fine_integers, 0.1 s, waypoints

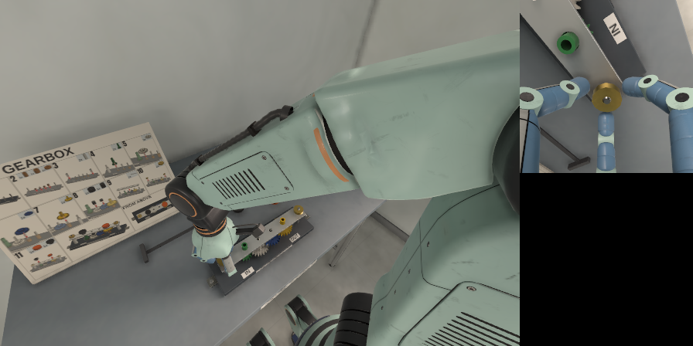R 263 110 87, -2 -1 -100, -45 89 0, 37, tips 0 -27 146, 23 13 146, -23 13 146. Base. Camera 46 161 569, 58 -43 -69, -60 -80 0
26254,11015,8653,7269,-30359,29,3728,0,-2696,14645,2284,1287,14610,-2334,1306,14618,0,0,0

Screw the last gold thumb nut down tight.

26348,10964,8728,17275,-26013,-104,3810,0,-2692,14649,2383,1332,14612,-2316,1302,14620,21,-23,-3
